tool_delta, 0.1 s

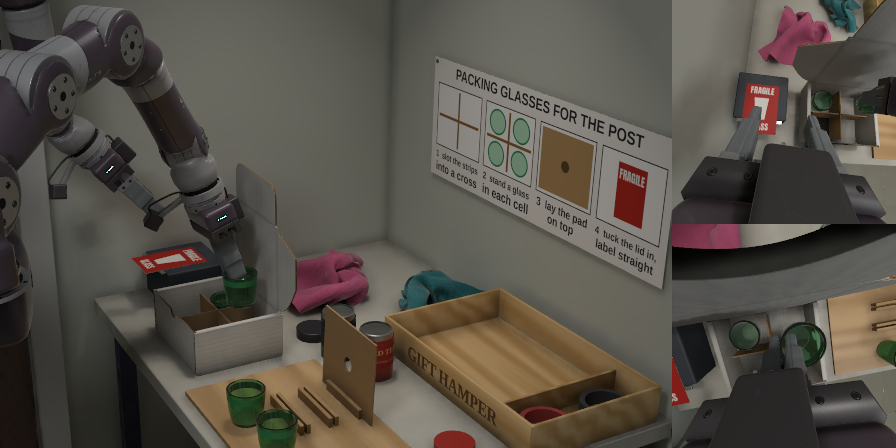R -158 700 1606, 31 95 6, 48 -10 -87, 9. L -311 632 1732, 60 75 26, 41 -1 -91, 57. Base. Camera 838, 0 36 93, 100 -1 0

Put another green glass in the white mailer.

R503500510500499500491 L500500500 B500500500
